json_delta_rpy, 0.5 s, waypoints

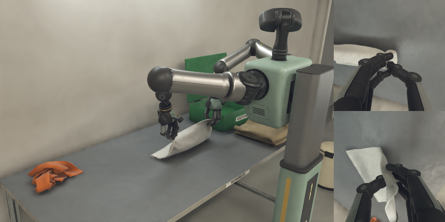R 433 -54 128, 0 15 -99, -100 1 0, 0, tips 0 -5 143, 23 1 144, 0 13 148, -23 2 144. L 431 281 151, 1 -21 -98, -1 98 -21, 0, tips 0 3 142, 23 -1 143, 0 -14 148, -23 0 143. Base. Camera -591 1358 814, 66 -68 -34, -71 -70 2

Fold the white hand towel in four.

{"right": {"position": {"x": 42.2, "y": -3.5, "z": -6.6}, "thumb": {"thumb_x": 0.0, "thumb_y": 9.6, "thumb_z": -4.9}, "index": {"index_x": 0.0, "index_y": 0.3, "index_z": -0.4}, "middle": {"middle_x": 0.0, "middle_y": -12.4, "middle_z": -4.4}, "ring": {"ring_x": 0.0, "ring_y": 0.0, "ring_z": 0.3}}, "left": {"position": {"x": 29.6, "y": 2.2, "z": -9.3}, "thumb": {"thumb_x": 0.0, "thumb_y": -8.4, "thumb_z": -4.3}, "index": {"index_x": 0.0, "index_y": 0.1, "index_z": 0.0}, "middle": {"middle_x": 0.0, "middle_y": 14.4, "middle_z": -5.2}, "ring": {"ring_x": 0.0, "ring_y": 0.0, "ring_z": -0.1}}, "base": {"forward": 0.0, "left": 0.1, "turn_left": 0.0}}
